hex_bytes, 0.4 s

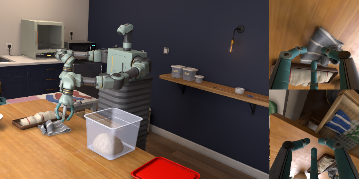R -482 571 1958, -11 99 -13, 71 -1 -70, 27, tips 0 -22 147, 19 11 146, -18 10 146. L -376 618 1538, -12 98 -13, 19 -10 -98, 46, tips 0 32 147, 27 -15 147, -27 -16 146. Base. Camera 1579, 2 25 97, 100 -9 0

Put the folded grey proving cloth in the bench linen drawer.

800800800800800800D0A8008008008008008008008008007FA7FF84D800800800ACF800800800800800800800800800800800800
